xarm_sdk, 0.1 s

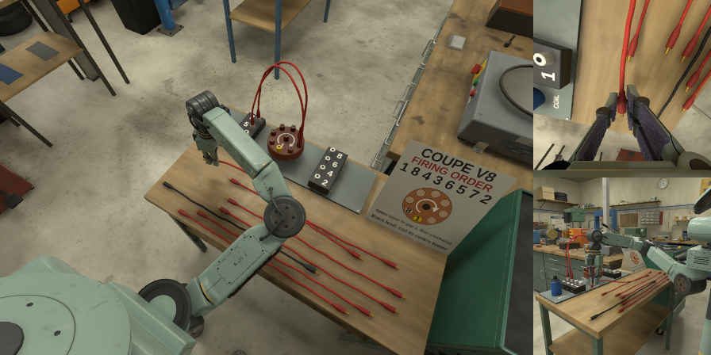R 657 223 105, -3 7 -100, -95 -31 0, 14. Base. Camera 320 -214 851, 42 27 -86, 53 -85 -1
arm.set_servo_cartesian([657.2, 223.0, 104.6, 179.8, 4.5, -72.0])
arm.set_gripper_position(97)
base.move(0.0, 0.0, 0.0)

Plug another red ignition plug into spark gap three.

arm.set_servo_cartesian([669.5, 224.3, 119.2, 180.1, -1.6, -58.2])
arm.set_gripper_position(0)
